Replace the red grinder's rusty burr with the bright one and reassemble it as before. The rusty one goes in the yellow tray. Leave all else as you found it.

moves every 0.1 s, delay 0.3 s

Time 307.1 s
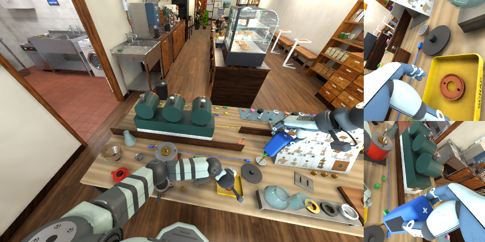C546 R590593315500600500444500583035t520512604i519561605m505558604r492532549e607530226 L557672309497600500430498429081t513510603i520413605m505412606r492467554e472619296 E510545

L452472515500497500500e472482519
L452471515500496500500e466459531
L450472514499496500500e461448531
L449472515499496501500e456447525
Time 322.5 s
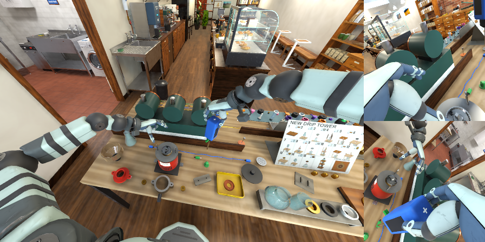C546 R529589335501600498417502556035t520512604i519561605m505558604r492532549e582522259 L471621348553583484445520419081t513511603i520411604m506411605r491466555e386580283 E510545

R447496514500490501500 L492485505497504480500
R447496514500490501500 L492486505496503481500
R448497515500491500500 L493486505496503481500
R452497513500492500500 L493486506496503480500
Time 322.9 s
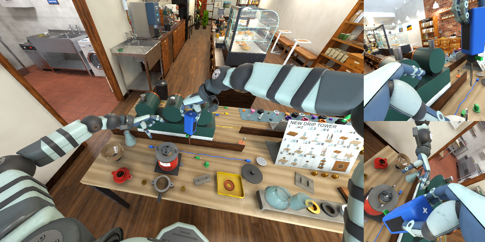C546 R506588342502600498410503543035t520512604i519561605m505558604r492532549e566525271 L468615350573565477448530420081t513511603i520411604m506411605r491466555e385583281 E510545

R459498511500493500500 L493486505496504480500
R472498508500495501500 L494488504497503483500
R484498504 L496489503497503485500
R495497500501499500500 L498492502498502489500
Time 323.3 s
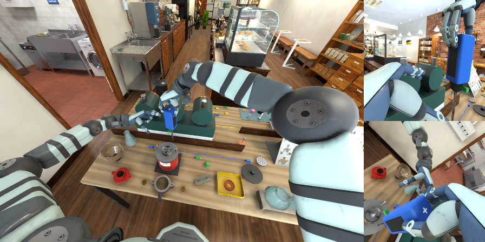C546 R485588349502600497405503531035t520512604i519561605m505558604r492532549e548533280 L465609353586541470454539420081t513511603i520411604m506411605r491466555e386587281 E510545

L500494500499501493500
hold
L500498498500500499500
hold
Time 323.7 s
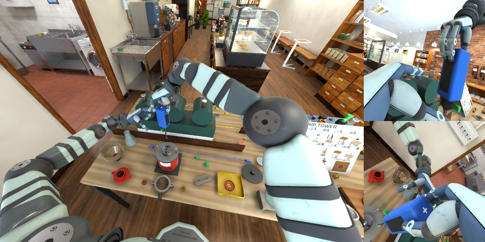C546 R479588351502600498404503527035t520512604i519561605m505558604r492532549e539540283 L463605355591522465458544420081t513511603i520411604m506411605r491466555e389593283 E510545

R501499498
hold
hold
hold
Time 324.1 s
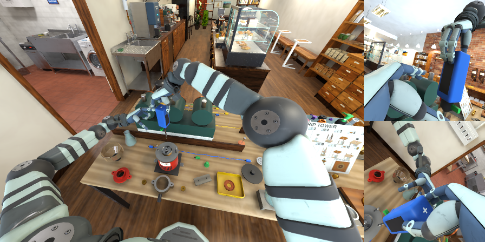C546 R479587351502600498404503527035t520512604i519561605m505558604r492532549e539540283 L462604355591521465459545420081t513511603i520411604m506411605r491466555e389594283 E510545

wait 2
R503498497 L502499498
R504498497 L503498498
L503498498
R502499497
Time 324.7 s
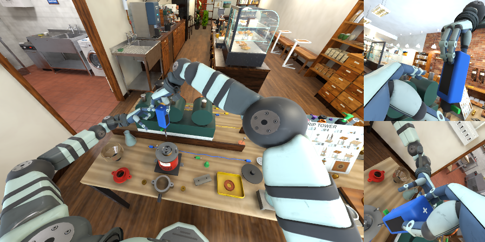C546 R479588351502600498404503527035t520512604i519561605m505558604r492532549e539540283 L462604355591521465459545420081t513511603i520411604m506411605r491466555e389594283 E510545

hold
hold
hold
Li498500500m499507500
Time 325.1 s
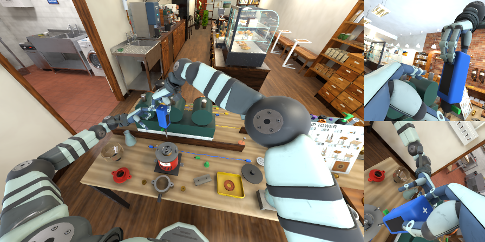C546 R479588351502600498404503527035t520512604i519561605m505558604r492532549e539539283 L463604355591521465459545420081t513511603i520411604m506411605r491466555e389594283 E510545

Li496500500m498529494
Li494500499m499547476
Li494500499m500542463
Lm502523468
hold
